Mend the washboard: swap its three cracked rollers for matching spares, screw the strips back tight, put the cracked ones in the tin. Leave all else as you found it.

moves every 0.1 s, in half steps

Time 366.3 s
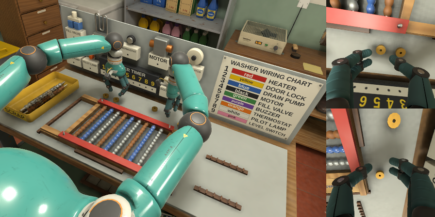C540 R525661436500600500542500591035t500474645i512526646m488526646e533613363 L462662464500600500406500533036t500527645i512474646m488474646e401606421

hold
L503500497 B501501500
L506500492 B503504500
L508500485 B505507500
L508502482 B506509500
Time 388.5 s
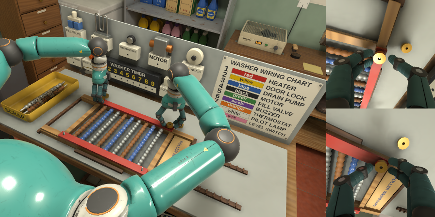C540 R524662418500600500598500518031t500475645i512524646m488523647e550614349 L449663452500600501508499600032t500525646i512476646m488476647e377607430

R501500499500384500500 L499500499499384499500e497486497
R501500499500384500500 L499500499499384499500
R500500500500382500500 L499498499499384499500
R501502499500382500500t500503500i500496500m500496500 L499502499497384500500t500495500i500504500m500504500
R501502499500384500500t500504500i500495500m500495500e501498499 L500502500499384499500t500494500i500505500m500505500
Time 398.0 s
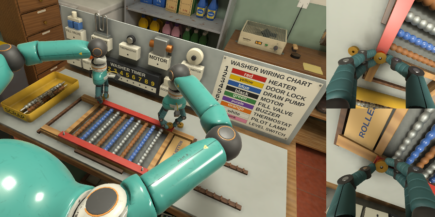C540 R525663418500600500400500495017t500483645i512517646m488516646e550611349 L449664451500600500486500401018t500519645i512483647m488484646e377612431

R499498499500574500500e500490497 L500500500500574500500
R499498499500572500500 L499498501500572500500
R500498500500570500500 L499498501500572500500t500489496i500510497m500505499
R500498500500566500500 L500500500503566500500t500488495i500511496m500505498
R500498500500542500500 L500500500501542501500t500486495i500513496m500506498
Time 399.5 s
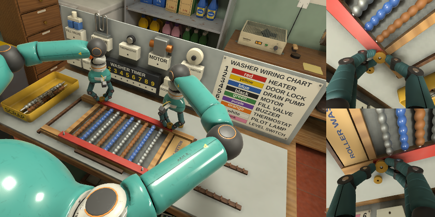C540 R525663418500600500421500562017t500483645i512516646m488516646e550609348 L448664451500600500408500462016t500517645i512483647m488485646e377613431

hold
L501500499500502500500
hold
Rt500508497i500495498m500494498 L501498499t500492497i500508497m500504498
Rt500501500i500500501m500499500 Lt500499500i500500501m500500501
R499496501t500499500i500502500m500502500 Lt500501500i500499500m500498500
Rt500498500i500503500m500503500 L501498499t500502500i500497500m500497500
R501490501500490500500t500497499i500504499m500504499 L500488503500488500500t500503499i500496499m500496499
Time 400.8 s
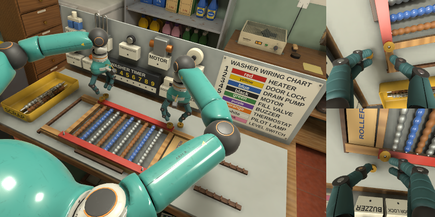C540 R529656421500600500401500514035t500473645i512525646m488525646e548608350 L449657459500600500446500416036t500528645i512474647m488474646e381609430

R536502532500406500500i500501500 L504514558500398500500
R535508530500406500500 L501528540500410500500
R530518524500412500500 L499528523501436499500
R519526518500420500500 L499514511501470499500
R511524509501442499500
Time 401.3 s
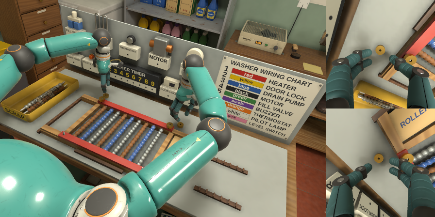C540 R537658428500600499417499444036t500473645i512526646m488526646e544611356 L449661469500600500510500400036t500527645i512474647m488474646e386612430

R504514504501472499500 L501500499
hold
R500500500
R500500500500500500500
hold
hold
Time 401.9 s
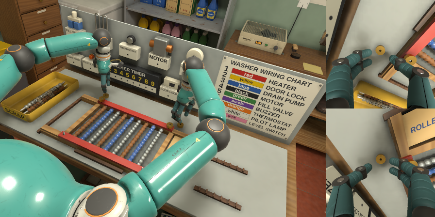C540 R538661429500600500430500429036t500473645i512526646m488526646e545612356 L449661469500600500511500401036t500527645i512474647m488474646e386612430

R500516500 L500518500
R501534501 L500536500
R501542501 L500542500e493512501
R501536501 L500536500
R500530500 L500530500
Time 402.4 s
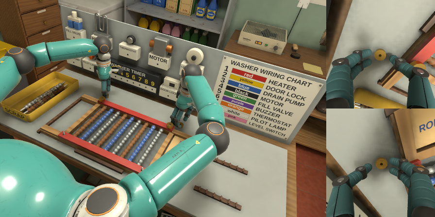C540 R538669429500600500430500429036t500473645i512526646m488526646e545615356 L449670469500600500510500401036t500527645i512474647m488474646e385614431

R500528500t500504500i500496500m500497500 L500526500t500496500i500504500m500503500
R500518500t500511500i500489500m500489500 L500516500t500489500i500511500m500511500
R500506500t500503500i500497500m500498500 L500508500t500497500i500502500m500502500
R500500500t500502500i500498500m500499500 Lt500498500i500502500m500501500
Rt500504500i500495500m500496500 Li500505500m500504500
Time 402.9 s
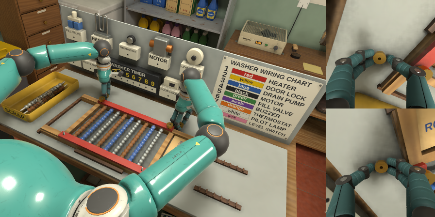C540 R538672429500600500430500429025t500479645i512520647m488521646e545617356 L449673469500600500510500401025t500521645i512479647m488478646e385616431

Rt500505500i500495500m500496500 Li500505500m500504500
Ri500495500m500496500 Li500505500m500504500
Rt500502499i500497499m500499500 Lt500498500i500502500m500501500
Rt500507497i500494498m500496499 Lt500493498i500504498m500503499
R500498500t500512495i500490496m500493497 L500496500t500489496i500507497m500506498
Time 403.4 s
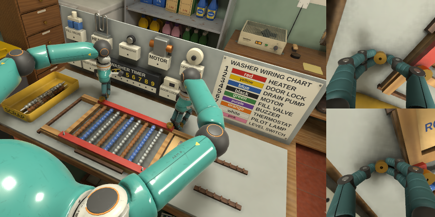C540 R538672429500600500430500429019t500482645i512518647m488518646e545617356 L449673469500600500510500401020t500520645i512483647m488483646e385616431

R500480500 L500480500t500488496i500509497m500507498
R500456500500496500500t500508497i500493497m500495498 L499458499500496500500i500510497m500508497
R497442497501470501500 L499442496500476500500t500491497i500509497m500506498
R495442491501440501500 L496440490500450500500t500492497i500508497
R489448478500414500500 L490444471500424500500
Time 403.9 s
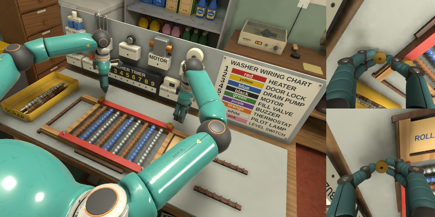C540 R537660428500600500454500411018t500482645i512518646m488517646e545612355 L448661467500600500535500406019t500519645i512483647m488483646e385611430

R481458463500398500500 L485452450499406499500
R474470453500392500500t500509496i500492497m500494498e523482466 L481468437499398499500i500509497e453462496
R472482450500392500500t500511496i500490497m500492498e525484462 L477484429497396500500t500489497i500510497m500507498e451460496
R472492447500392500500t500512496e523494463 L477494426497396500500t500488496i500511496m500508497e452472489
R471498446499392501500 L476500425497394500500
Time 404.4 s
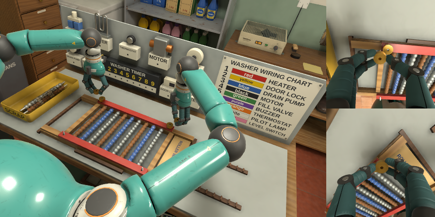C540 R530655415500600500549500413017t500483645i512518646m488517646e551609346 L443655449500600500596500472018t500519645i512483647m488483646e373602429

R469500444499392501500m500492497 L476502425497394500500
R469498444499390501500 L476500425500394500500
R469500444499390501500 L478500424500392500500
R471500446500390500500 L478500424497392500500e471476488
R471500446500390500500 L476500425497394500500
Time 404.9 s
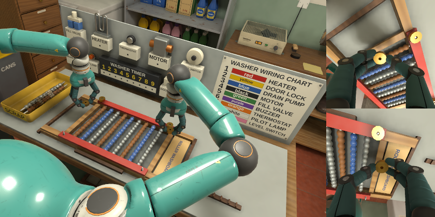C540 R522655400501600501600499496017t500483645i512518647m488517646e557610337 L437655429500600500577500564018t500519645i512483646m488484646e363598426

R469498444499390501500 L476500425497394500500
R469502444499390501500 L476502425499392499500
R469500444499390501500e510498472 L476500422499392499500e482476486
R469500444499390501500e508496476 L478502424497394500500e487470485
R469498444500390500500e507498478 L477504426497394500500
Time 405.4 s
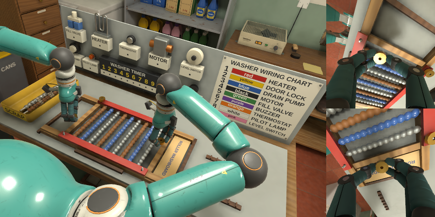C540 R513655385500600500556500583017t500483645i512518647m488517646e560610330 L431655408500600500490500600018t500519645i512483646m488484646e358591423

R471500446500390500500e507500481 L480510435499402501500
R471500446497390500500 L483516448499418501500
R469502444497390500500 L491512468499448499500
R469504447499390501500 L496506490
R473510452499396501500e504502486 Lt500490496i500509497m500506498
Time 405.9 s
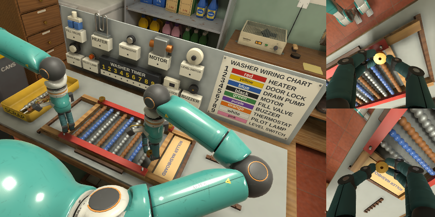C540 R505655371500600500460500591017t500483645i512518647m488517646e561611325 L428658399500600500444500583018t500519645i512483646m488484646e357588421

R477516459500406500500 Lt500492497i500508498m500505499
R486512475500440500500
R495506491
R499500499t500509497i500491497m500493498
Rt500507497i500492497m500495498
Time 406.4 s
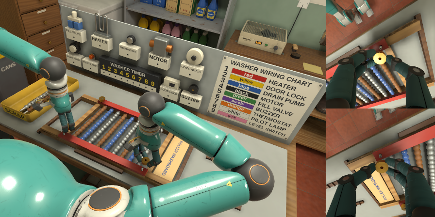C540 R502657366500600500430500572018t500483645i512518647m488517646e562612323 L428658399500600500444500583019t500519645i512482647m488483646e357588421

L499500499500498500500
R495504491500520500500 L490504495500488500500
R487510482500538500500i500493498 L482508492500478500500
R488510484500532500500 L485508492500482500500
R495508494 L492506497
